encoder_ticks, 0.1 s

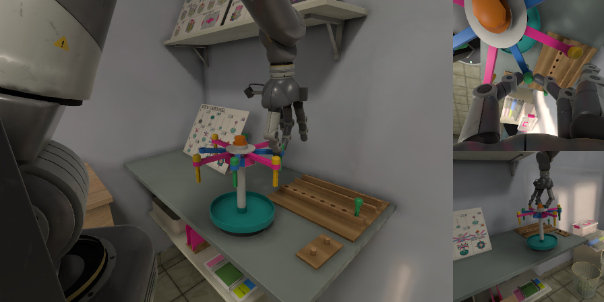R joints 70 18 25 102 -27 68 -18, 409 -401 248, 5 -4 -100, 73 -68 7, 18, tips 0 -22 175, 30 108 170, 0 20 178, -30 97 176. Torso joints 697. Base. Camera -177 -198 444, 94 -9 -33, -11 -99 -4
2844,2256,2329,3211,1741,2816,1846,18,0,-22,175,30,108,170,0,20,178,-30,97,176,697,0,0,2048

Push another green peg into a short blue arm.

2844,2252,2329,3205,1741,2828,1838,24,0,-26,175,30,111,169,0,24,177,-30,101,174,697,0,0,2048
